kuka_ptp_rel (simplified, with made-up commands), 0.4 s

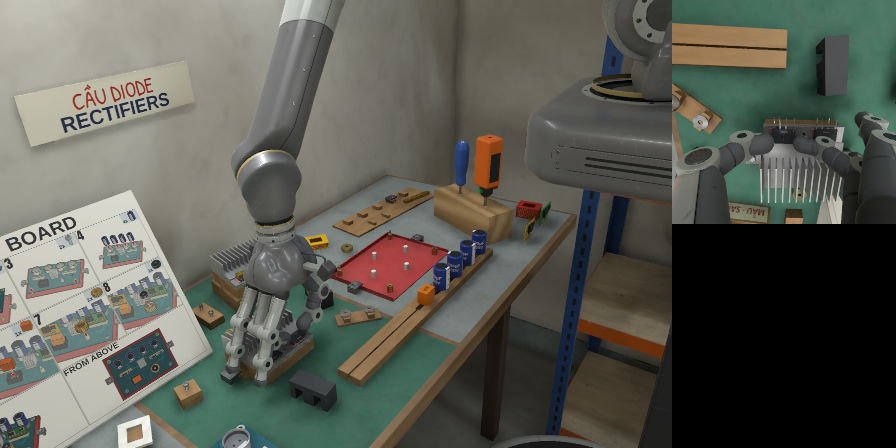R joints -16 62 25 103 -49 32 -28, 448 319 38, -9 4 -100, 6 100 3, 22, tips 0 -24 158, 30 100 174, 0 21 160, -30 103 172. Torso joints 911. Base. Camera -41 796 570, 56 -70 -44, -80 -60 -7

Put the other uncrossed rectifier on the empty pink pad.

PTP_REL {A1 0.00, A2 -0.04, A3 0.00, A4 0.06, A5 0.00, A6 -0.04, A7 0.04}
GRIP(20.6)
SET_thumb({thumb_x 0.0, thumb_y -3.7, thumb_z 1.5})
SET_middle({middle_x 0.0, middle_y 4.0, middle_z 1.7})
SET_ring({ring_x 0.0, ring_y 1.5, ring_z -1.3})
